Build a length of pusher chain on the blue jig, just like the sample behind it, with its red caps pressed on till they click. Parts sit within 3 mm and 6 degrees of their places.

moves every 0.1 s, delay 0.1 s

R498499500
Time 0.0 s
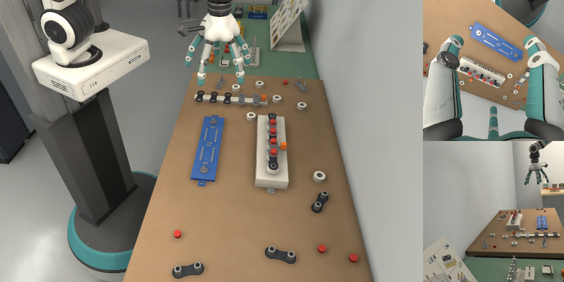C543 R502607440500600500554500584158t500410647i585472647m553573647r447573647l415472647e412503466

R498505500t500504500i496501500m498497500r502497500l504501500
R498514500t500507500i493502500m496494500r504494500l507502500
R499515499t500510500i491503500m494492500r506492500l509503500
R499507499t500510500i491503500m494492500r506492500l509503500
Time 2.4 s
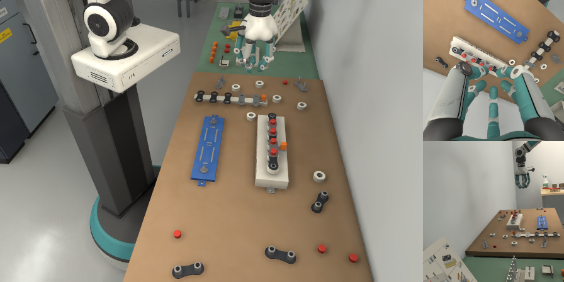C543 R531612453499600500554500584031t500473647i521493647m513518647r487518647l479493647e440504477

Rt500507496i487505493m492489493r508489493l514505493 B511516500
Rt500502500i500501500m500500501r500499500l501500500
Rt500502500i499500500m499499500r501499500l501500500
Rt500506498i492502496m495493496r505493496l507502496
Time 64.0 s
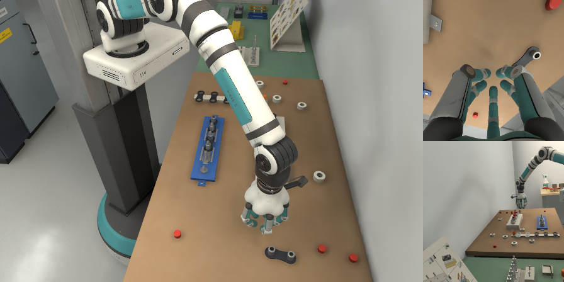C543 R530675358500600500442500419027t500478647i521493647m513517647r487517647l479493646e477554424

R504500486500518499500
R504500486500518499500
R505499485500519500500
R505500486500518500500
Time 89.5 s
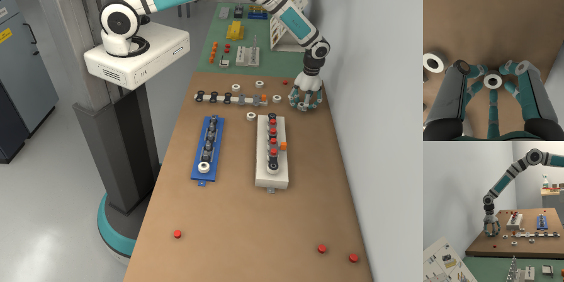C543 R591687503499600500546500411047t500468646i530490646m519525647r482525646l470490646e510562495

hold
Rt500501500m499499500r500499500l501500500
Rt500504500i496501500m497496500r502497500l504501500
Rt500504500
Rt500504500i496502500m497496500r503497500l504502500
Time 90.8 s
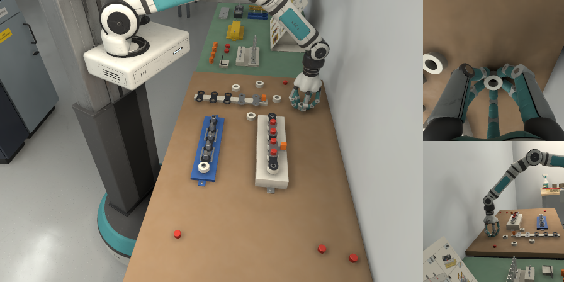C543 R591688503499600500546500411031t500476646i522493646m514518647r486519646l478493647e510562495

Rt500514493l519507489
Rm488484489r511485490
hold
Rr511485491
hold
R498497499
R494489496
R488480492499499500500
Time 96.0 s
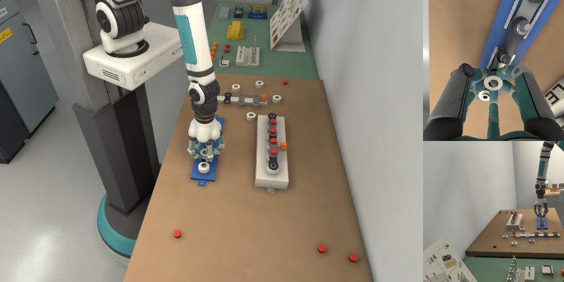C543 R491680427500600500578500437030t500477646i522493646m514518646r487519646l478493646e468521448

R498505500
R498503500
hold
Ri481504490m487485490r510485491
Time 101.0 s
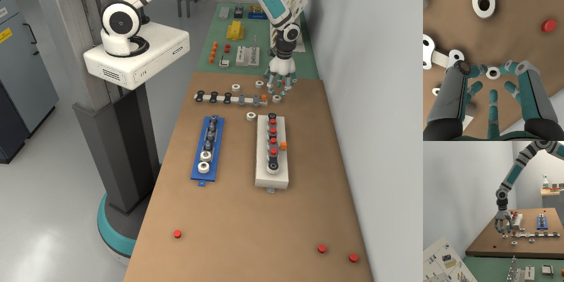C543 R567678517500600500584500446047t500468647i530490646m518526647r482525646l470490647e499540502

R499522498500500500500
R499513498
R499504499
hold
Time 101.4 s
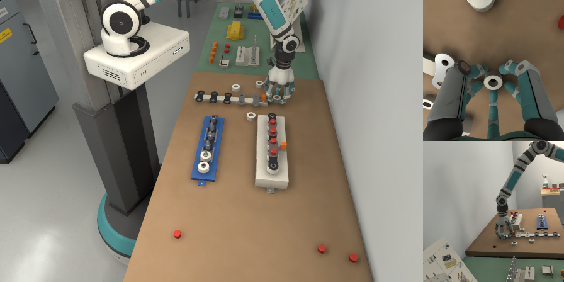C543 R567688516499600500584501446047t500468647i530490646m518526647r482525646l470490647e503547503

Rt500502500m500499500
Rt500505500i497502500m498496500r502497500l504501500
Rt500506500i496502500m497496500
Rt500506500i496502500m497496500r502496500l505502500
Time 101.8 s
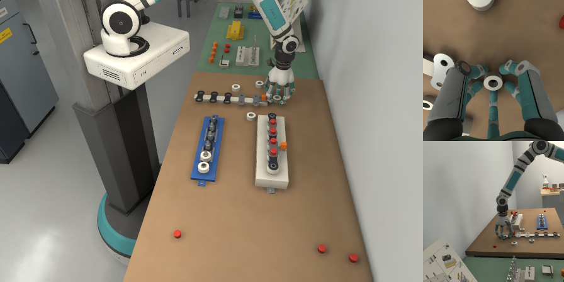C543 R567688516500600500584500446043t500472647i529491646m517524647r482524646l472491647e503547503

Rt500506500i496501500m497496500r503496500l505502500
Rt500506500i496501500m497496500l505502500
Rt500506500i496501500m497496500r503496500l505502500
Rt500500499i495501500m500500499r501500500l500500499
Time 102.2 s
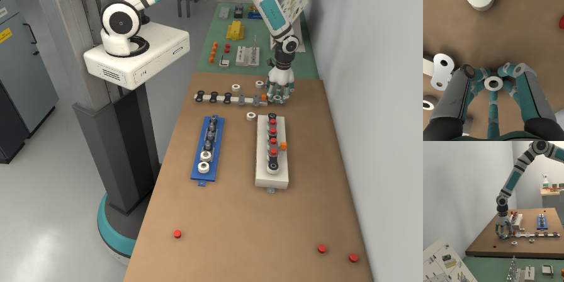C543 R567688516500600500584500446034t500477647i525492646m515521647r485521647l476492647e502547503

Ri495502500r500500499l500500499
Rt500504499i499500500m497497499r501498499l503501499
Rt500510497i493503496m493490496r506491496l511503496
Rt500514495i488504493m490486493r510486493l517505493
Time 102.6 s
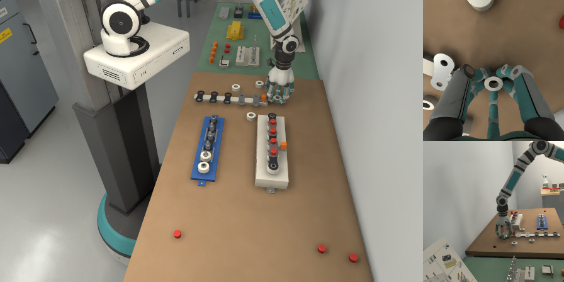C543 R567688516500600500584500446034t500477647i522493647m515521647r485521647l476493647e502547503

Rt500513494i487504493m490485492l516505492
Ri487504493m489485491r509486492l516505492
Ri487505493
Rr509485492
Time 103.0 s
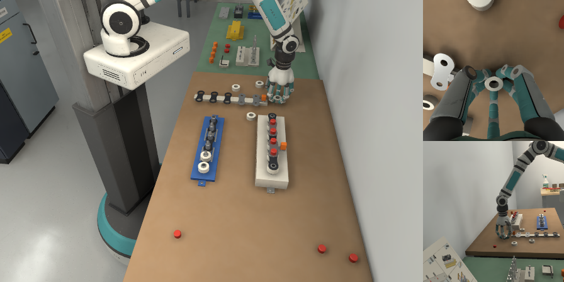C543 R567688516500600500584500446031t500480647i521493646m515520647r486520647l478493647e502547503

Rt500513493i486505492
Rm488484490r510485491l517506491
R498490500t500514493r510484491
R498477499
R493469494i485506492m488483490l518506491
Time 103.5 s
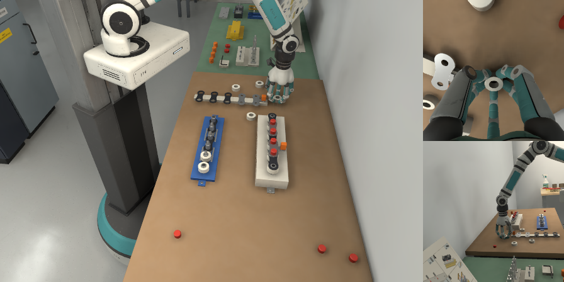C543 R567686516500600500584500446030t500480647i520493646m514520647r486520647l478493647e502546503

R486468486500501500500i485506491m487483489r511483490l518506490
R476476477
R468487470500501500500t500515492i484506490m487482488r512482489l519507489
R464494465500502500500i483506490l520507489
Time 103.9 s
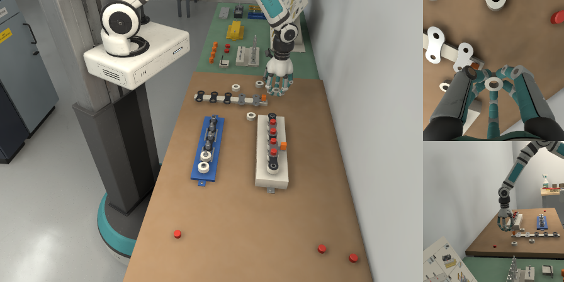C543 R561674510500600500584500446030t500480647i520493646m514520647r486520647l478493647e495534499

R463496464
R462497464499501500500i484506491
R462497464499501500500
R462497464500502501500
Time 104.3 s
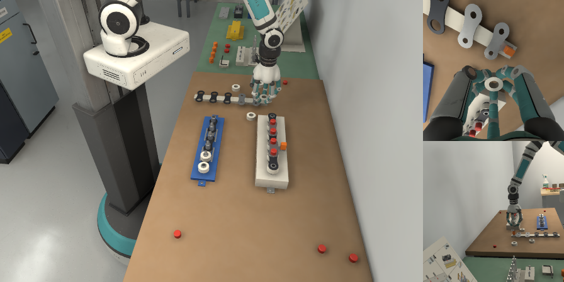C543 R544673492501600500583500444030t500480647i520493646m514520647r486520647l478493647e486524489

R463497463500502501500
R463497463
R462497464499501500500
R462497464499502500500
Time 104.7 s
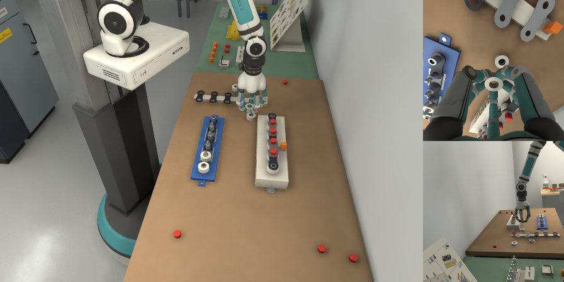C543 R530672478500600500582500442030t500480647i520493646m514520647r486520647l478493647e481520482

R462497464500502500500
R463497464i484507491l519508489
R463497464499501501500
R463497464499502501500
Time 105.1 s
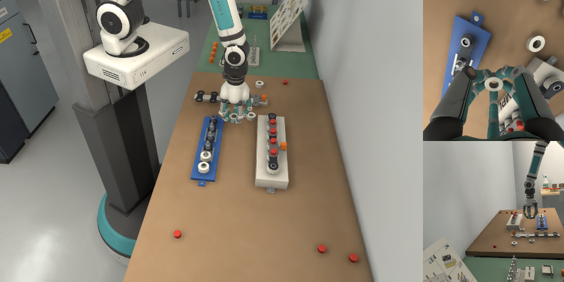C543 R515671462501600501580500440030t500480647i520493646m514520647r486520647l478493647e474515473

R463497464
R465498466500502500500
R469499470
R477503477
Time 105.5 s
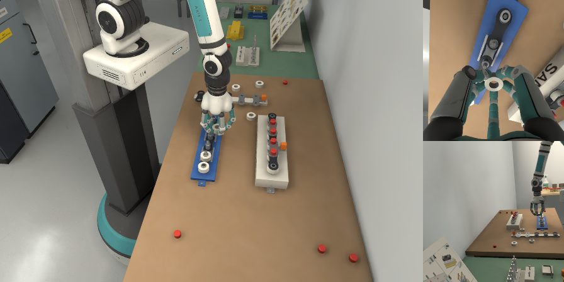C543 R498670445501600501578500438030t500480647i520494646m514520647r486520647l478494647e464513463

R485507486
R493507494
hold
R499500500
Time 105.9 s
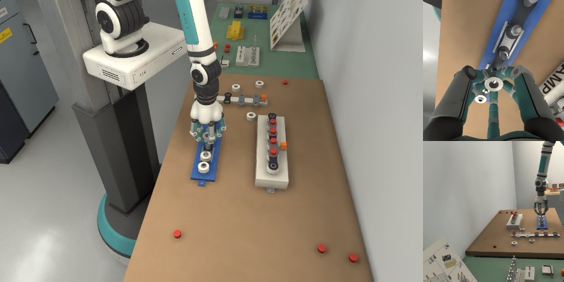C543 R493672440500600501578500438030t500480647i520494646m514520647r486520647l478494647e464514459

R499499500499501500500
hold
hold
hold
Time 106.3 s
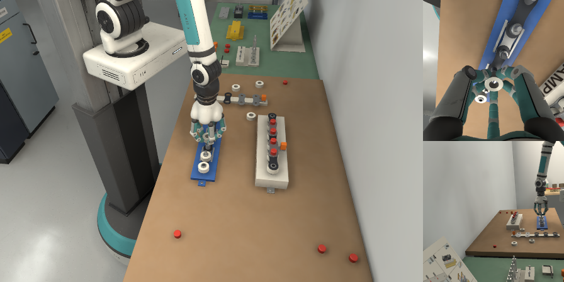C543 R493673440500600500578500437030t500480647i520494646m514520647r486520647l478494647e464514460

R499501500
R499503500500499500500m486482489r511481489l519509489
R499504500
R499504500
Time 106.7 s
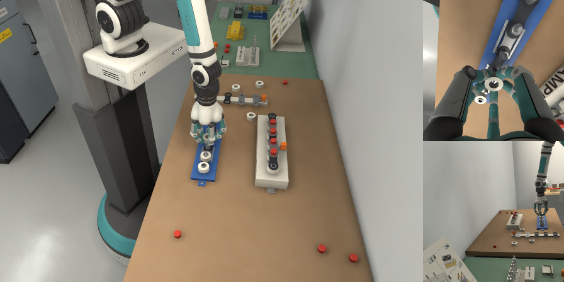C543 R493674440500600500578500438030t500480647i520494646m514520647r486520647l478494647e466515459

R499505500
R499505500
R498505500
R498505500
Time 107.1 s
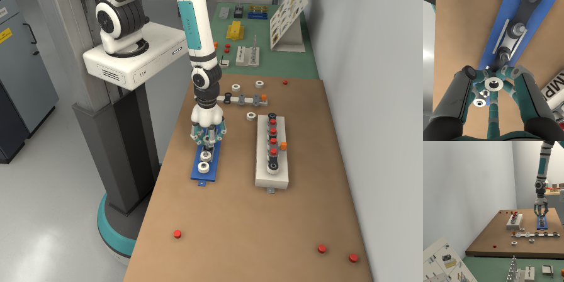C543 R493676440500600500578500438030t500480647i520494646m514520647r486520647l478494647e468517458

R499505500
R499505500
R498505500
R498505500
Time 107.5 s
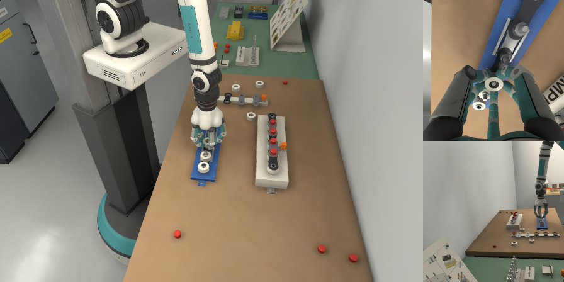C543 R493679440500600500578500438030t500480647i520494646m514520647r486520647l478494647e470518456

R499505500
R499505500
R499505500
R499505500
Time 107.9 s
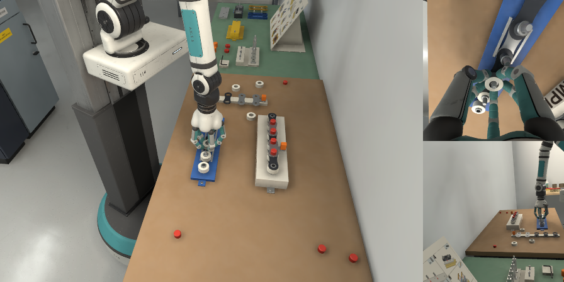C543 R493681440500600500578500438030t500480647i520494646m514520647r486520647l478494647e471520455

R498504500500500500500
R498503500
hold
hold
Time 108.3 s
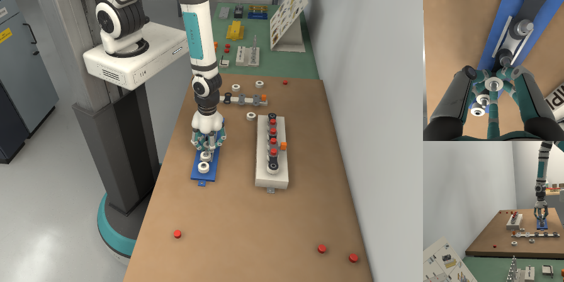C543 R493682440500600500578500437030t500480647i521494646m514520647r486520647l478494647e472521454

hold
R497499500t500509496i490504495m492488494r507488494l512506494
Rt500501499i498501499m498498499r501498499l502501499
R498499500t500499500i501500500m500501500r499500500l499500500
Rr499500500
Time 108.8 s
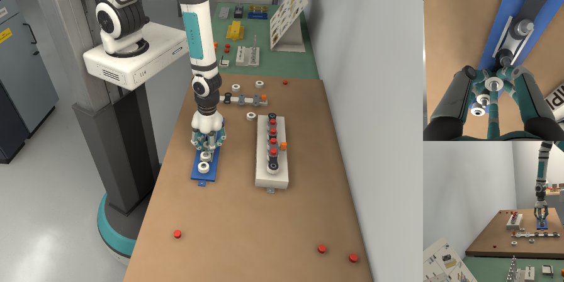C543 R493682440500600500578500438032t500480647i521494646m515521648r486521647l478494647e472521454

Rt500499500m500500499r499500500l499500500
Ri501499500r499500500
Rt500496499i504498499m502503499r497503499l496499499
Rt500493499i507496499m504504499r495505499l495498499
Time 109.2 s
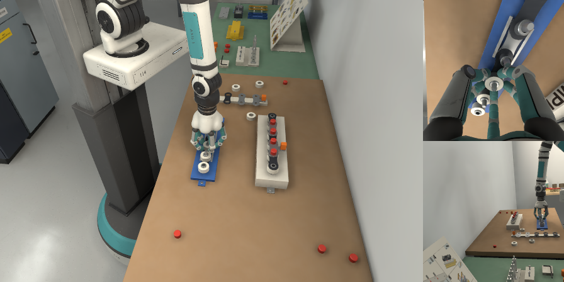C543 R493682440500600500578500438035t500477647i523495646m515523647r485522647l476493647e472521454

Ri508495501r494506500l496498500
Ri508494501m501500500l499499500
Ri506494501m499498500r494504501
R498498501i505493501
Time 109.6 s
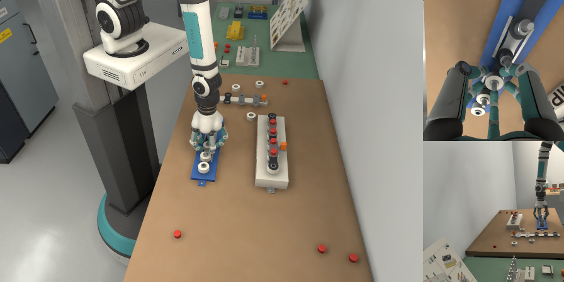C543 R493682440500600500578500438046t500471646i529493645m518525647r483527646l472491646e472521454

R498487501i504493502
R498476501t500498500i506492502m501501500r494503501l498499500
R499472504r498501500
R502476510i501500500r502499500
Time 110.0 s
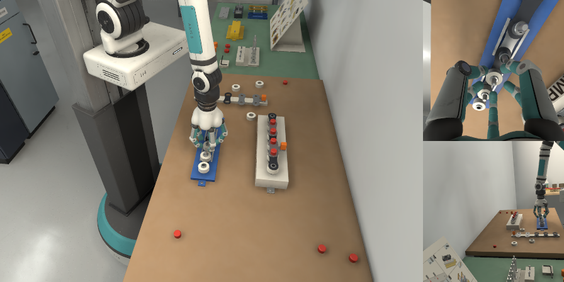C543 R493675440500600500578500438049t500470646i534486647m518524646r477530647l472491646e466515459

R508485522i496504500r504497500
R512494535r504496500
R514499544i496503500
R515499547
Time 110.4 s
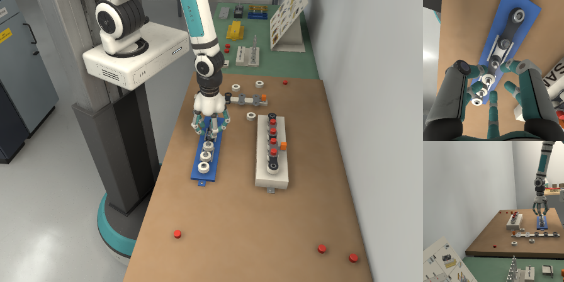C543 R496670449500600500578500438048t500469646i532489647m518525647r480527647l470491646e465512466

R515499548
R515500549
R515501549
R515502548
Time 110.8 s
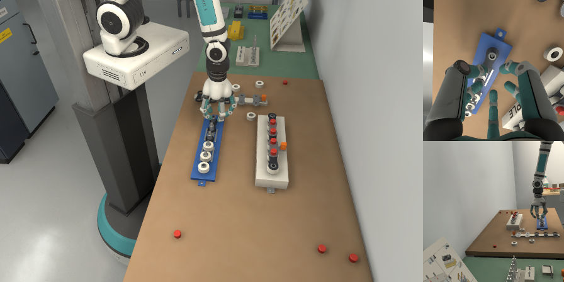C543 R502670470499600499578500438047t500469646i530490647m518525647r481526646l470491646e469512478

R515503548
R515504549
R515504549
R516504548
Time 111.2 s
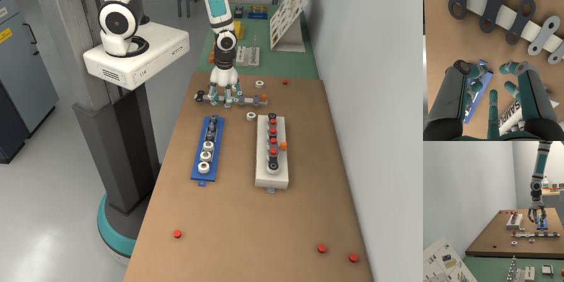C543 R510672494500600499578500438047t500469646i530490647m518525647r481526646l470491646e474515493

R516505548
R516504548
R516504549
R515504548
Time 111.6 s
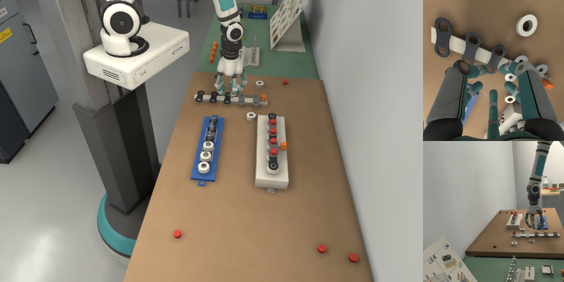C543 R517674516500600499578500438047t500469646i530490647m518525647r481526646l470491646e477519505

R514504544
R512503539
R509502529
R506501519
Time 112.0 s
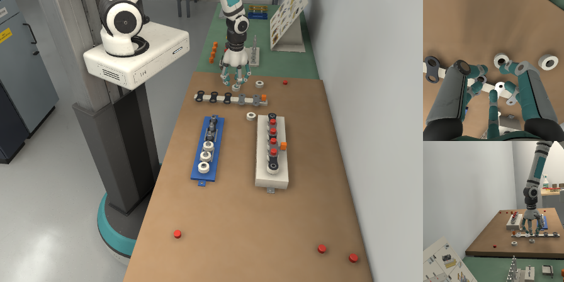C543 R522676534500600499578500438047t500469646i530490647m518525647r481526646l470491646e480524514

R503500509
R500499503
R499499500
hold
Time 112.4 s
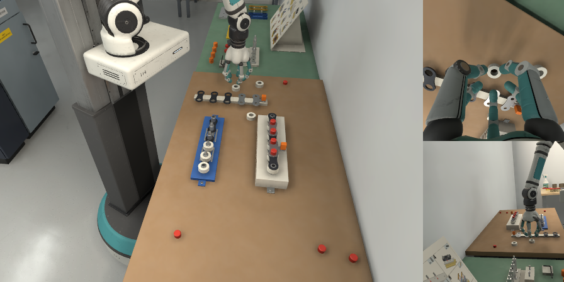C543 R524676538500600500578500438047t500469646i530490647m518525647r481526646l470491646e480524515

hold
hold
R500512499
R501525498
R501526498
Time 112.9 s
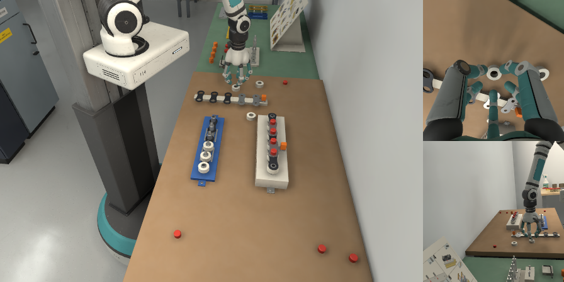C543 R524682538500600500578500438047t500469646i530490647m518525647r481526646l470491646e483528517

R501520498
R500510499
hold
R498499500
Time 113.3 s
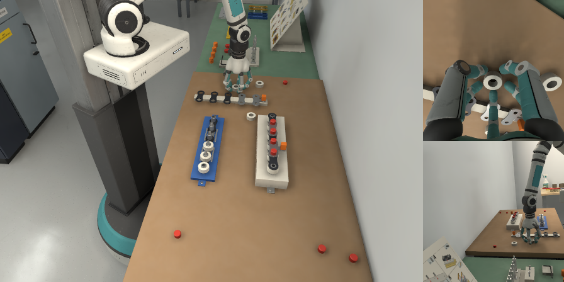C543 R525688537500600500578500438047t500469646i530490647m518525647r481526646l470491646e487532518

Rt500501500i498501500m499499500r501499500l501500500
Rt500504500i495502500m497496500r503496500l504501500
Ri495502499
Rt500504500i494502499m497496500r503496500l504501500
